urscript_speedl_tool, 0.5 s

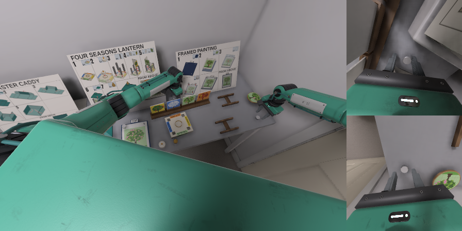R 533 720 422, 0 100 -1, -36 1 93, 42. L 6 755 576, 0 100 0, -58 0 82, 42. Base. Camera 771, 0 87 50, 100 0 0

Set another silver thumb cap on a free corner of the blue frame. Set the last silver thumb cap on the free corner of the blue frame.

speedl(in_tool([-0.002, -0.001, 0.019, 0.00, 0.00, -0.18]), a=5) # right
rq_move(158) # right
speedl(in_tool([-0.003, 0.008, 0.003, 0.00, 0.00, -0.12]), a=5) # left
rq_move(157) # left
set_base([0.000, 0.000, 0.000])
